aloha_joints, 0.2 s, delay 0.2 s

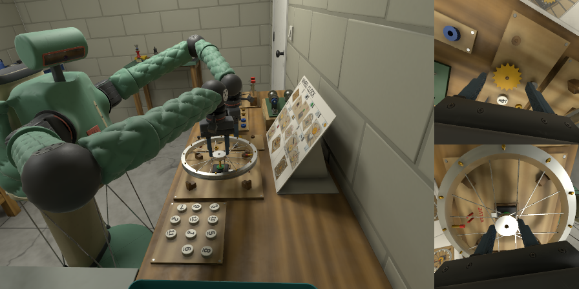R joints 110 46 -100 117 -77 87 -32, 668 -150 90, 0 0 -100, -98 -21 0, 47. L joints 112 38 -110 112 103 -78 82, 708 104 41, 1 0 -100, 21 -98 0, 84. Torso joints 510. Base. Camera 780 -947 559, -13 87 -48, 99 10 -8
[1.951, 0.671, -1.912, 1.955, 1.795, -1.366, 1.427, 0.76, 1.912, 0.802, -1.752, 2.049, -1.338, 1.520, -0.565, 0.43, 0.510, 0.000, 0.000, 0.000]

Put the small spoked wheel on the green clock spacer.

[1.950, 0.671, -1.912, 1.955, 1.795, -1.366, 1.426, 0.76, 1.898, 0.802, -1.757, 2.056, -1.353, 1.509, -0.559, 0.34, 0.511, 0.000, 0.000, 0.000]
